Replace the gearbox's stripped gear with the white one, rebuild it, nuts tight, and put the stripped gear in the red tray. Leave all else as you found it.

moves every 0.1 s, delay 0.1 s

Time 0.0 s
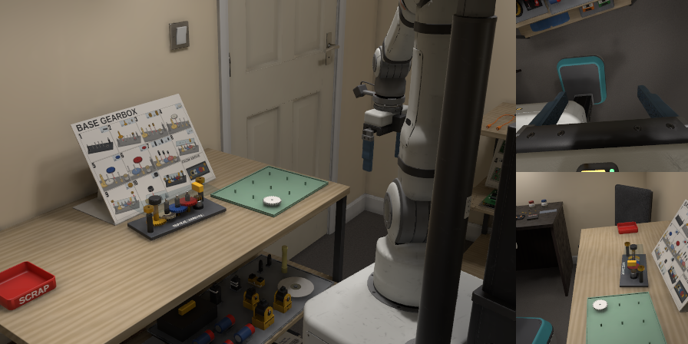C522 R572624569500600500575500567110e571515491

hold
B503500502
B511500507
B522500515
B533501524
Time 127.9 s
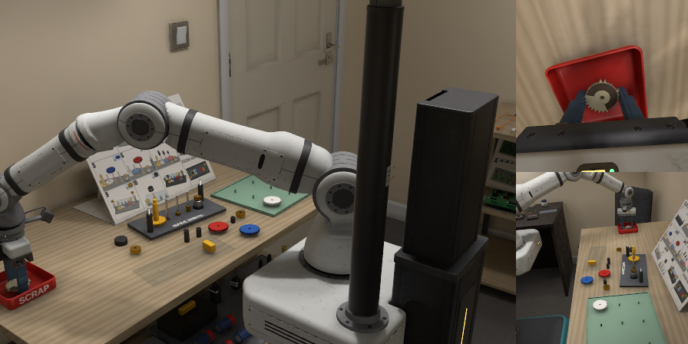C522 R364685537500600500568500427050e446584527

hold
hold
R501494500
R500484500
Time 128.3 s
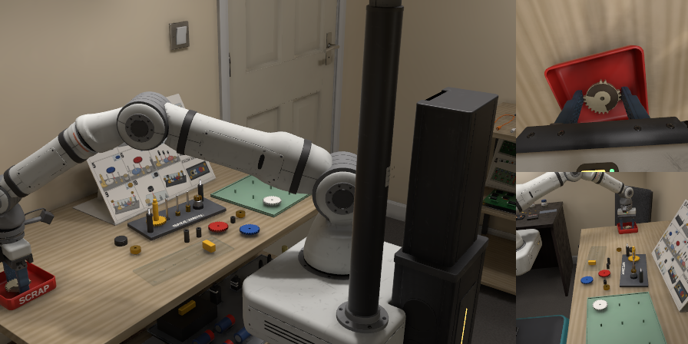C522 R364686537500600500568500427060e445585527

R500471500
R500464500
R508464505500500500503
R521471515
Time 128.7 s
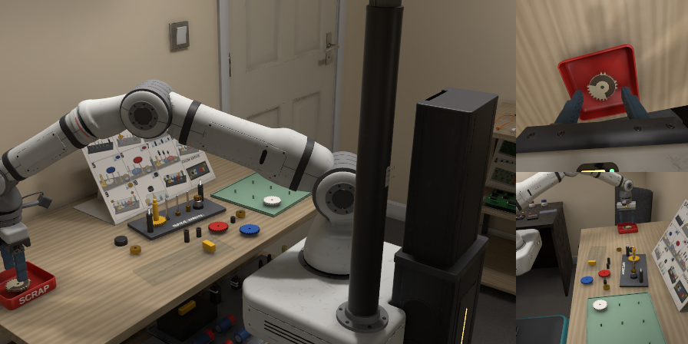C522 R364674537499600500568501427060e448578527

R533480525
R541489531
R545495533
R546496534
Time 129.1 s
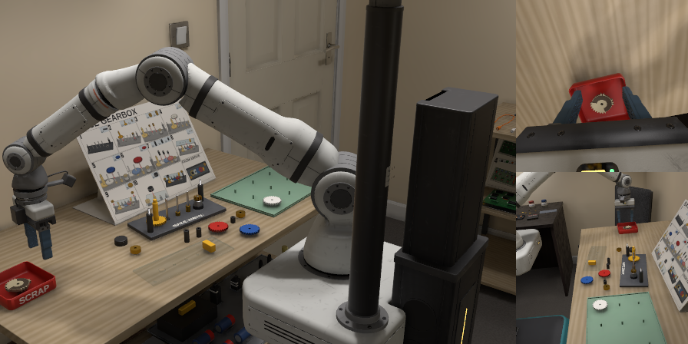C522 R378667548499600500568501427063e456563531

R545496534
R545496534
R546496534
R546496534
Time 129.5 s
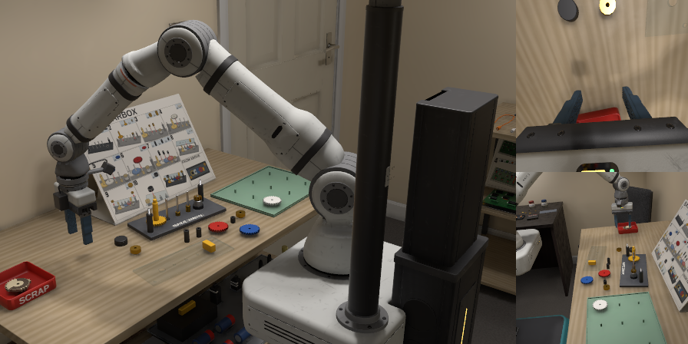C522 R397666562499600500568501427063e466552538

R545496534
R545496534
R545496533
R545496533
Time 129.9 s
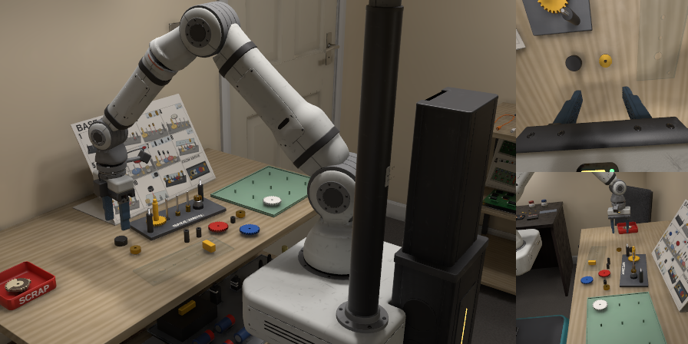C522 R416664577499600500568501427063e476544545

R545496534499500499500
R545496534
R546496534
R546496534
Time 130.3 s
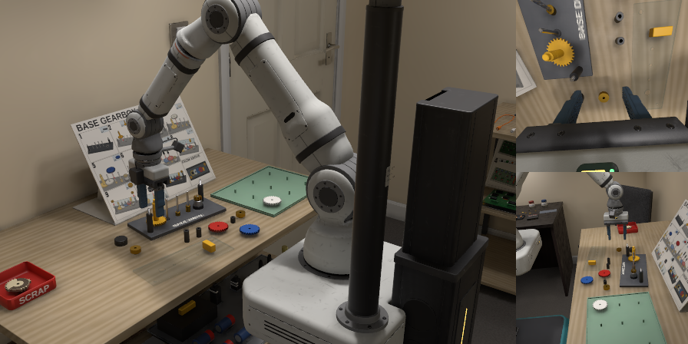C522 R434663591500600499568500427063e487539552

R545496534
R545497534
R545497534
R545496534
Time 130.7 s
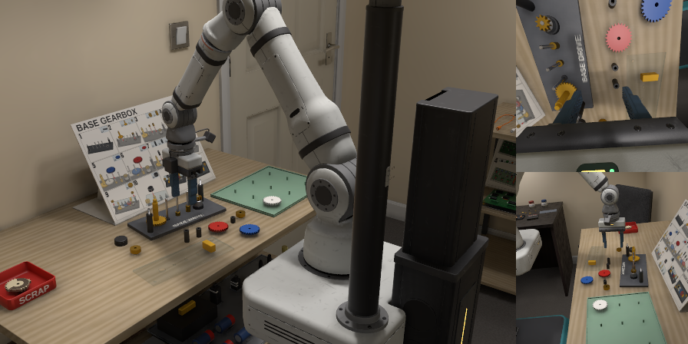C522 R453661605500600499568500427063e497535559

R545496534
R545496534
R545496534
R545496534
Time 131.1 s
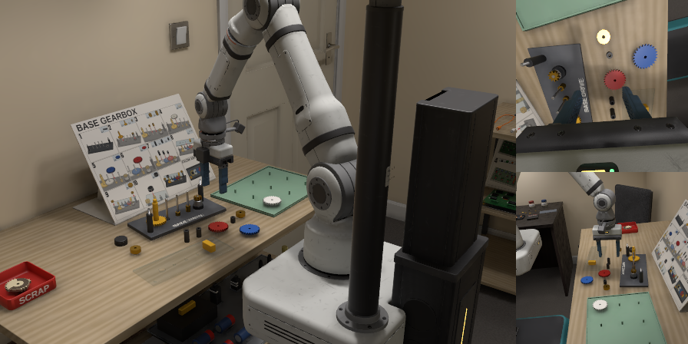C522 R472660619500600499568500427063e507534565

R545497534
R545497534
R545497534
R545496534
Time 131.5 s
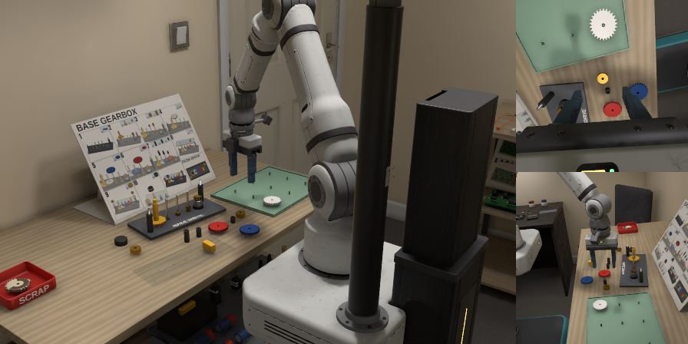C522 R491658634500600500568500427063e516535571

R543502532
R539512529
R528526521
R513537510
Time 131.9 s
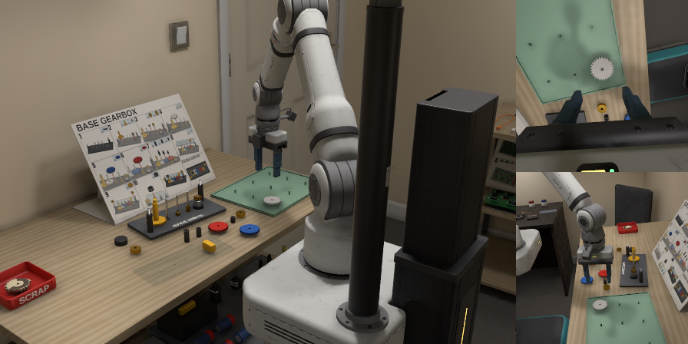C522 R508661647500600500568500427063e524539579

R502538502
R499529499
R500516500
R500506500
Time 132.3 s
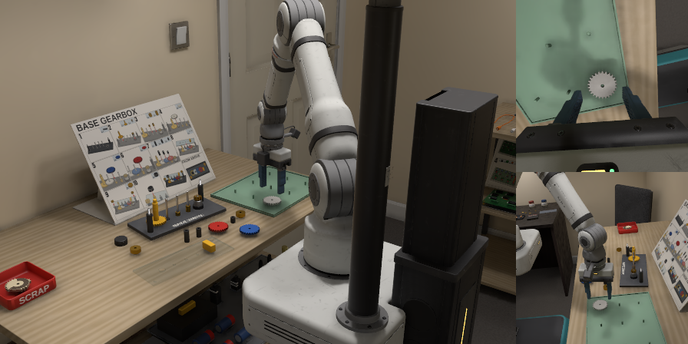C522 R510675648500600500568500427063e524547587

hold
hold
hold
R500505499
R500510499
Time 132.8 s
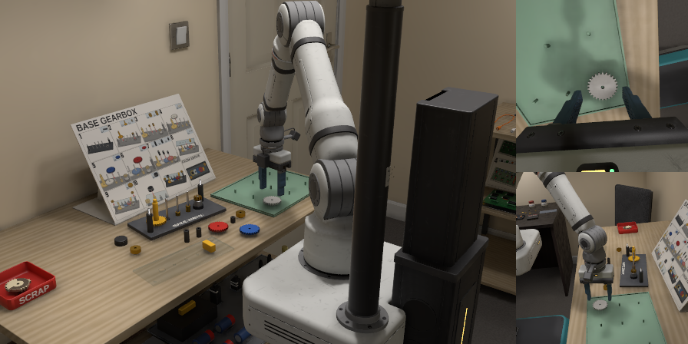C522 R510676648500600500568500427063e524547588

R500516499
R500518500
R500515499
R500510500
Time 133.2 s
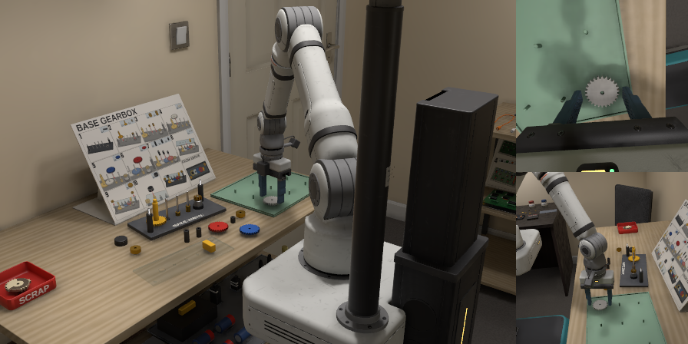C522 R510682647500600500568500427063e523551591

R500504500
hold
hold
R500500500500500500460
R500500500500500500460
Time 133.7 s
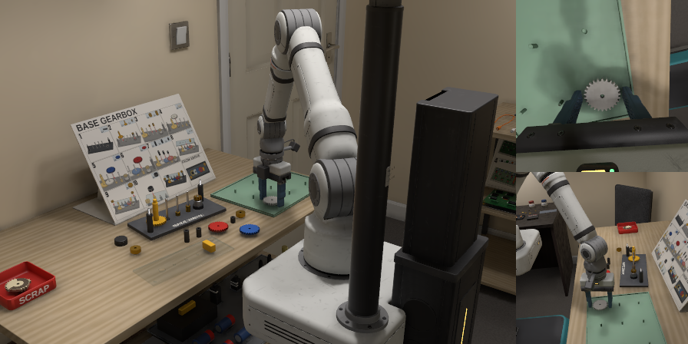C522 R510684648500600500568500427063e523552592

R500500500500500500460
R500499500500500500460
R500500500500500500490
R500500500500500500490
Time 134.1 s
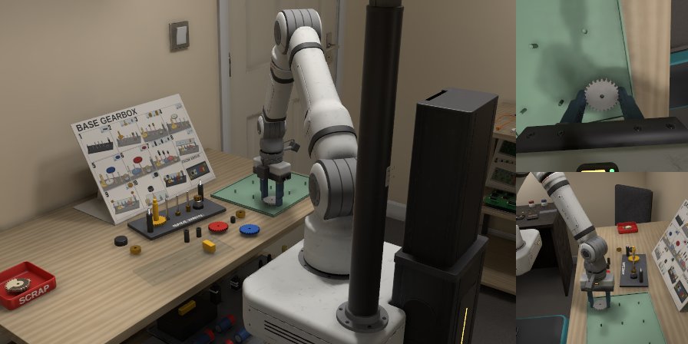C522 R510684648500600500568500427049e523552592

R500500500500500500490
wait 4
R500495500
R500489500
R500481500
R498476499
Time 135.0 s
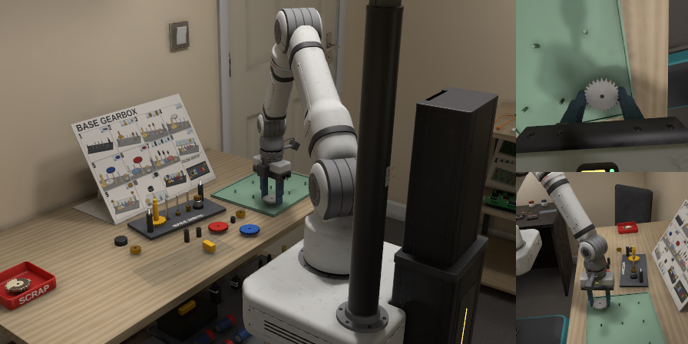C522 R510682648500600500568500427049e523551591

R485473495
R470474490
R457479485
R451485483
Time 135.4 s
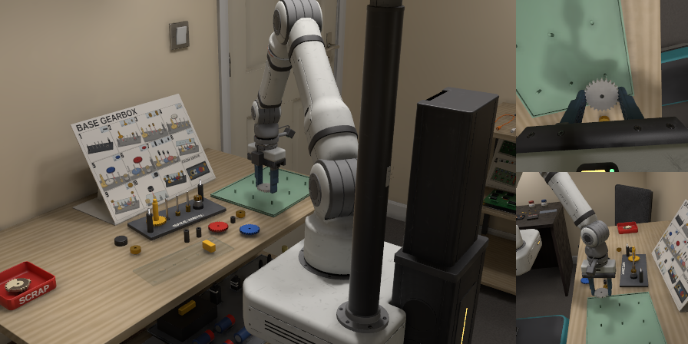C522 R504672646500600500568500427049e521545585

R449487482
R448488483
R448488483
R448488483
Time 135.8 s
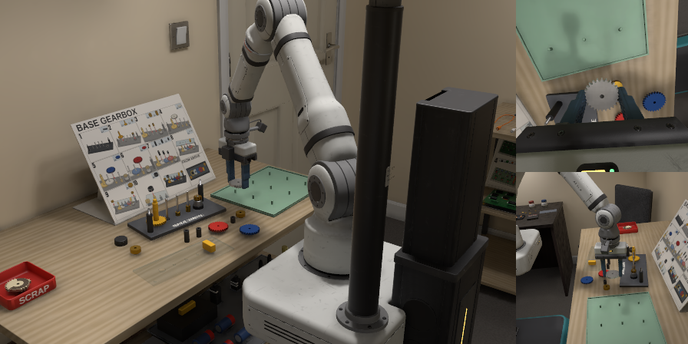C522 R483666638501600500568500427049e511542578

R448488482
R448488482
R448488483
R450489484
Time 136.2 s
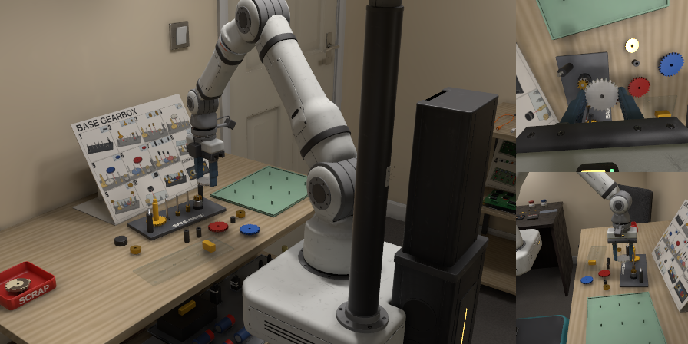C522 R461661631501600500568500427049e501542573

R456500485
R466510488
R481513494
R493509498
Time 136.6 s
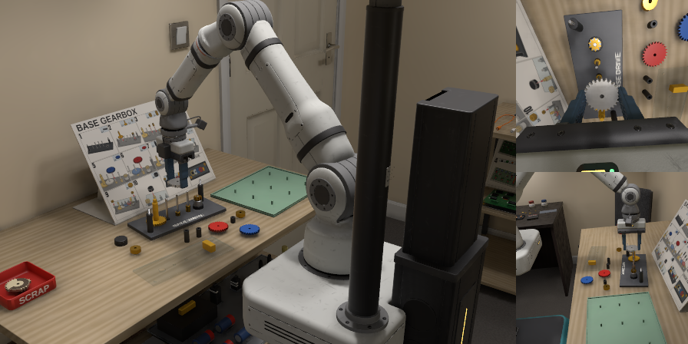C522 R443661625501600500568499427049e492546570

hold
hold
R501500500
R501500500
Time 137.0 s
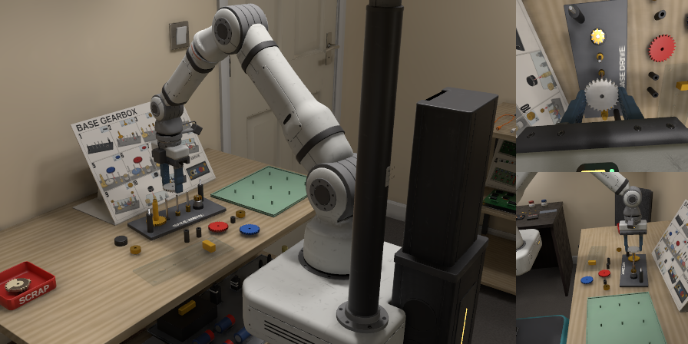C522 R441663624500600500568500427049e490547570

hold
hold
R497500497
R493501493
R489501490
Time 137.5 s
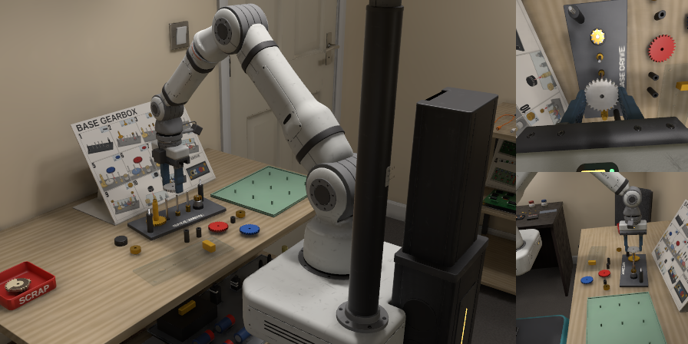C522 R441663624500600500568500427049e490547570

R489502489
R492506493
R497510497
R500511500
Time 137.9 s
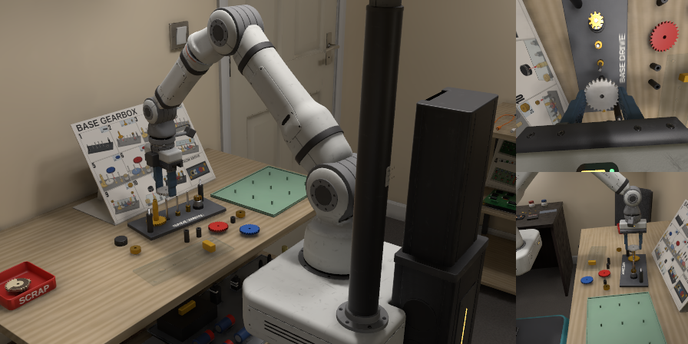C522 R436664620500600500568500427049e488548569

R501509500
R500505500
hold
hold
